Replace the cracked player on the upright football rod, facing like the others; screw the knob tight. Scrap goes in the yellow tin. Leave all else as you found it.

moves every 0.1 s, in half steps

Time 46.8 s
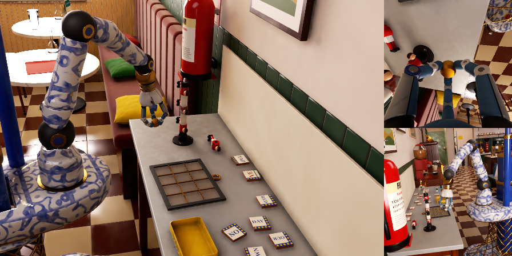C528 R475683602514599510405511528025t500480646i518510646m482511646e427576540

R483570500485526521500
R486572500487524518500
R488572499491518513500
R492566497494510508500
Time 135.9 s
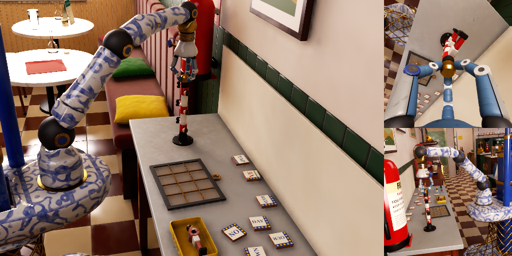C528 R503641619500600500598500520024t500480645i518510645m483510645e450593560

R497502505502608501500e495498504
R497502505502608501500
R498502503500608500500
R498502506500608500500
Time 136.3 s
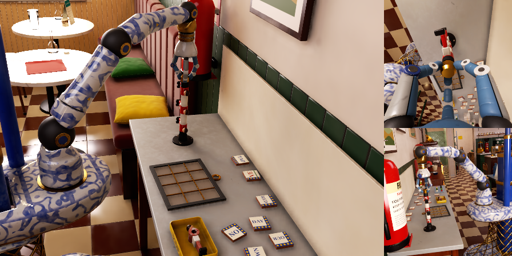C528 R503641619500600500585500447024t500480645i518510645m483510645e448593561

R498502506500608500500
R499502504502610501500
R499502504500608500500
R499502504500608500500
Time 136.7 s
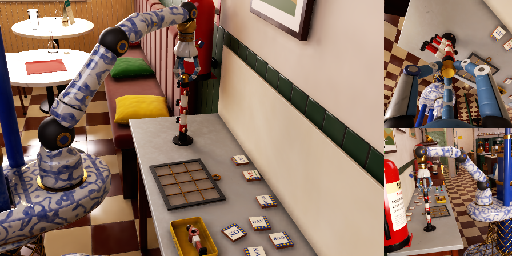C528 R503641619500600500523500403024t500480645i518511645m483510645e446592563

R499502504500608500500
R499502504500608500500
R501502503500602500500
R501502503500566500500
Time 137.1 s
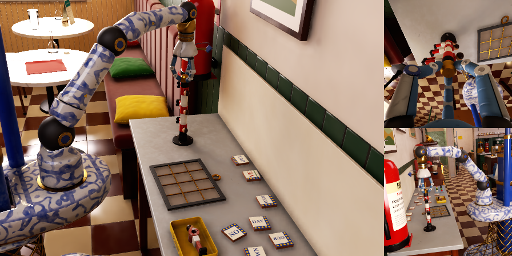C528 R503641619500600500453500412024t500480645i518510645m484510645e444592565

R501502503500526500500
hold
hold
Rt500514494i482488490m518489490
R502502501500496500500t500505498i494496497m507496497
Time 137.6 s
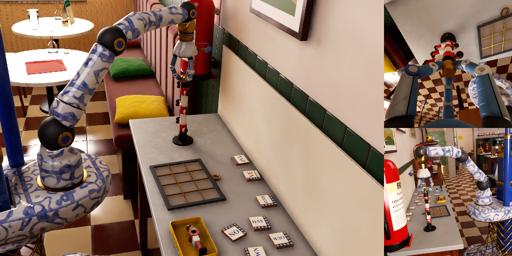C528 R503641620500600500449500414025t500480645i519510645m484510645e444593565

R502502501500488500500t500499500i501500500m499500500
R502502501500474500500t500499500i501501500m499501500
R501502503500446500500t500498500i501500500m499501500
R501502503500420500500t500498500i502500500m499501500
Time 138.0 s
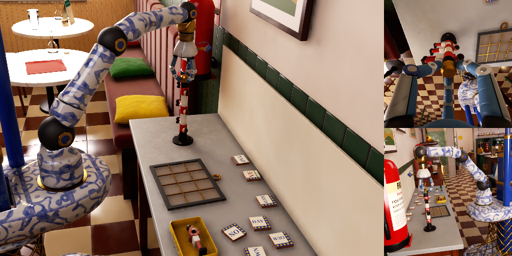C528 R503641620500600500474500403030t500478646i521513646m481511646e445593565

R500502500501402498500t500495500i504501500m495503500
R500500500500392500500t500494500i505501500m494503500
R499498497500388500500t500495501e515502486
R500500500500384500500t500497501m497501501
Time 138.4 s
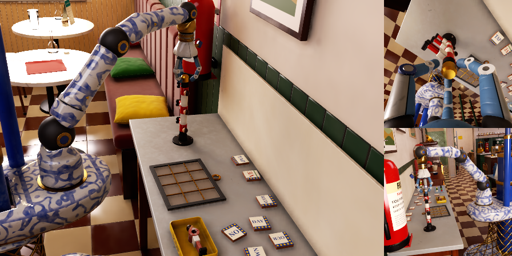C528 R503641620500600500549500413041t500472646i525514646m476514646e446593563

R501500498500384500500
R500500500500386500500t500499500
R500500500502386501500m499500500
R500500500500386500500
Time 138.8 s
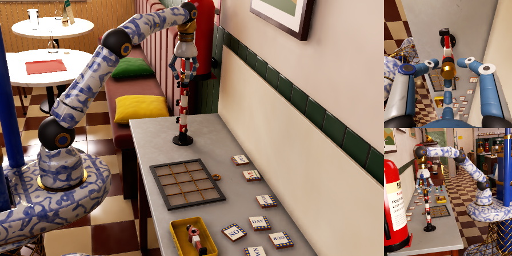C528 R503641620500600500598500478043t500471646i526514646m475514647e449593561

R500500500500386500500
R500500500500386500500
R500498500500386500500
R500498500500386500500
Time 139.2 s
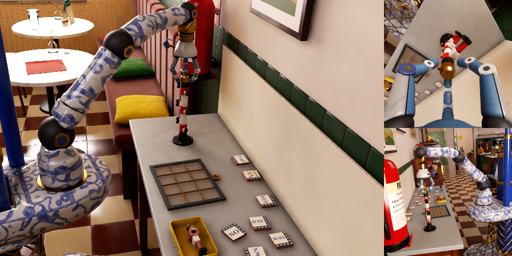C528 R503641620500600500583500556043t500471646i526514646m474515646e450594560

R500500500500386500500
R501500498500386500500
R499500497500386500500
R500500500500386500500e516506487
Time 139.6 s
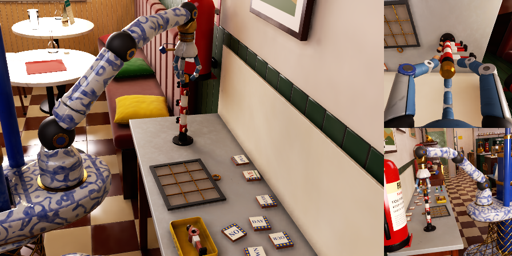C528 R503641620500600500515500599043t500471646i526514646m474515646e453594558

R500500500500386500500
R500500500500386500500
R500500500500386500500
R500500500501386498500
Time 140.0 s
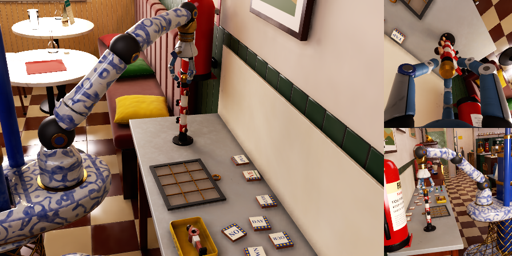C528 R503641620500600500438500578043t500471646i526514646m474515646e456596556

R501500498501386498500
R498500499500384500500
R500500500500384500500
R500500500500386500500
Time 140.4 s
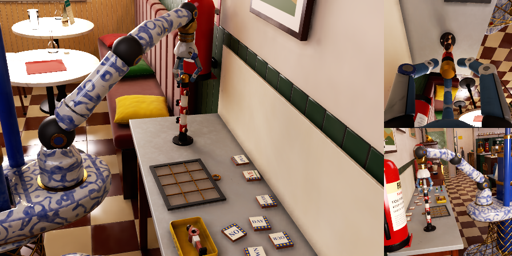C528 R503641620500600500400500507043t500471646i526514646m474515646e458597555

R498500499500386500500
R500500500500394500500e514514490
R501500498500432500500
R501500498500472500500
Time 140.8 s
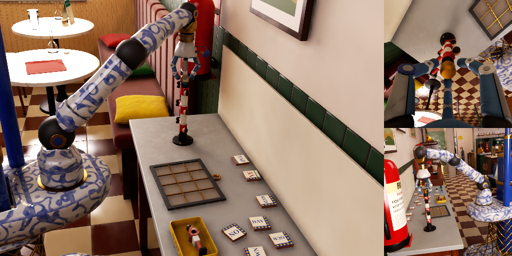C528 R503641620500600500414500448043t500471646i526514646m474515646e460599554

hold
hold
Rt500502500i498500500m502499500
R499498502500502500500t500508500i493497500m507496500
Rt500503500i498499500m502499500
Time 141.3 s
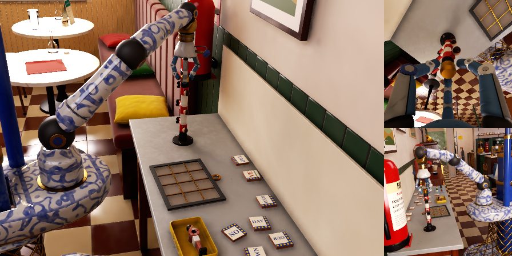C528 R503641620500600500414500448036t500475646i523513646m477513647e460599554

R500500500500504500500t500505499i494496498m507496498
Rt500501500i499499500m502499500
R501500498500510500500t500504500i497498500m504498500
R500498500500532500500i502501501
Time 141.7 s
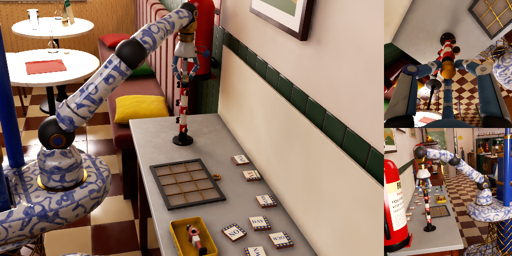C528 R503641620500600500411500454030t500478646i521512646m481511646e460599554

R500498500500556500500i500501500m501500500
R500500500500582500500t500504498i494497497m506496497
R498500499500600500500t500508496i488493495m511493494
R498500499500608500500t500513493i483490491m517489490
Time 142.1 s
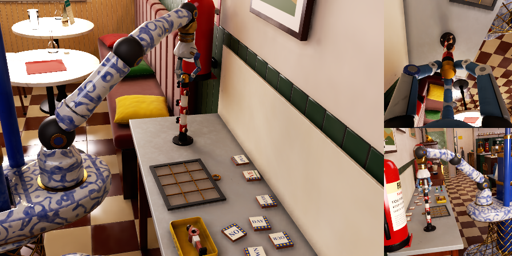C528 R503642620500600500401500513026t500478646i519510645m483510645e458597554

R498498499500610500500t500515493i483490491m517490490
R498498499500610500500
R498496499499610502500i484491492
R498496499499612502500m516491491
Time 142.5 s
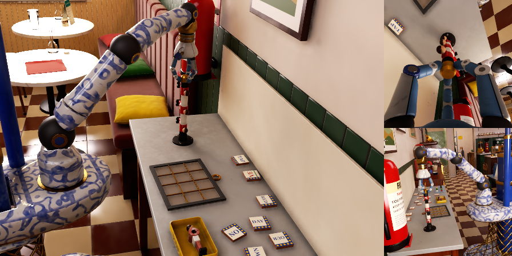C528 R503642620500600500440500580025t500479646i518510645m483509645e456596556

R498496499500610500500
R496496499500612500500
R497496501500610500500
R497496501500610500500
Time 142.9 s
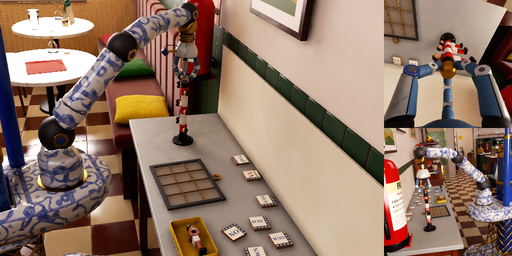C528 R503642620500600500516500599025t500479646i518510645m483509645e453595558

R496496502500610500500e493496503
R496496502502610501500
R496496502502610501500
R496496502500610500500
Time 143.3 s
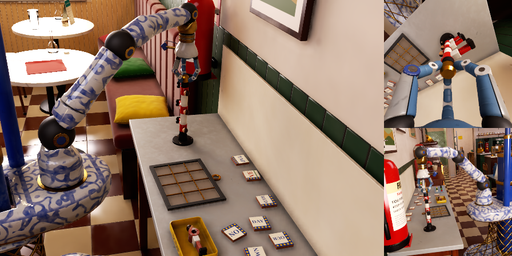C528 R503642619500600500582500558025t500479646i518511645m483509645e452594558

R496496502500610500500
R496496502500612500500
R498496503500612500500i485489492m517491491
R497496505500610500500
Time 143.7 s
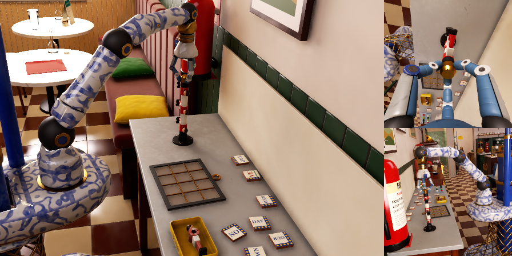C528 R503642619500600499598500482025t500479645i518511645m483509645e449593560

R497496505502610501500
R498496503502610501500
R499496504500610500500
R499496504500610500500
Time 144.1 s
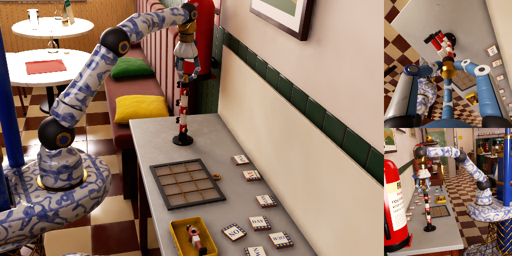C528 R503642619500600500556500417025t500480645i518511645m483510645e447593562

R499496504500610500500
R499496504500612500500
R501496503500604500500
R501496503501566498500i484488491m517489491
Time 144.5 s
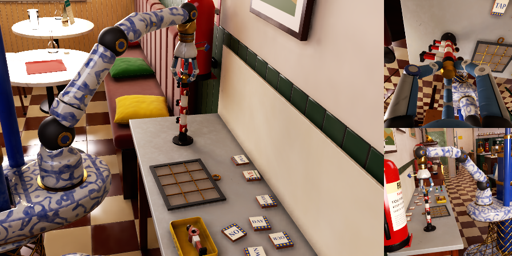C528 R503642620500600500484500401025t500480645i518511645m483510645e445592564

hold
hold
R501496503500500500500
hold
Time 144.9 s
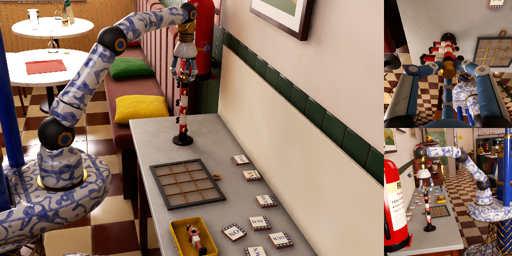C528 R503642620500600500479499402025t500480645i518511645m483510646e445592565

hold
Rt500510496i488491493m512491493
R501496503500494500500t500503499i496497498m504497498
R501496503500484500500t500499500i501500500m499500500
R502496501503472499500t500499500i501500500m499501500
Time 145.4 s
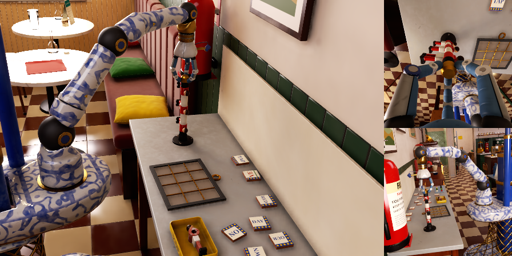C528 R503642620500600499485499401028t500479646i519513646m481511646e445593565

R500496500503446499500t500498500i502500500m499501500
R500498500500420500500t500497500i502500500m499501500e511502488
R500500500500404500500t500494500i505502500m496503500
R500500500500396500500t500494500i505502500m495503500
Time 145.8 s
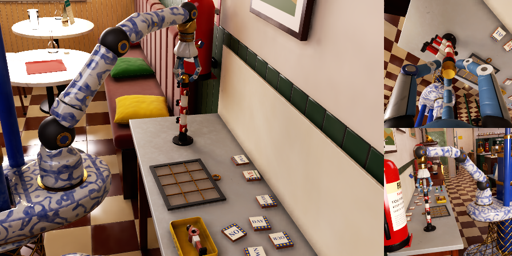C528 R503641620500600500542500409035t500475646i523514646m478512646e447592563

R498500499500392500500i504501500
R500500500500392500500t500497500
R500500500500394500500
R500500500501394498500
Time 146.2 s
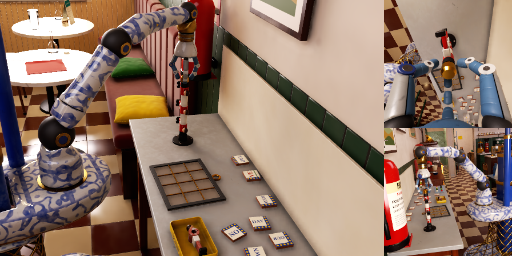C528 R503641620500600500593500464042t500471646i526514646m475514646e448593561

R500500500501392498500
R501498498500392500500t500500501
R501500498500394500500
R500500500500394500500
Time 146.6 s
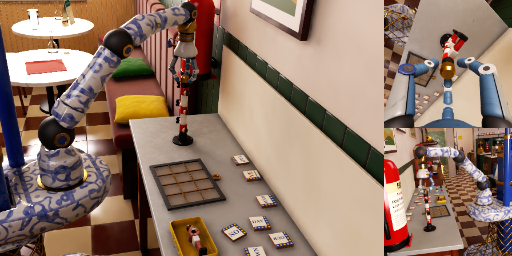C528 R503641620500600500592500540042t500471647i526514646m475514646e450593560

R500500500500394500500
R500500500500394500500
R500500500500392500500e514508490
R498500499500392500500
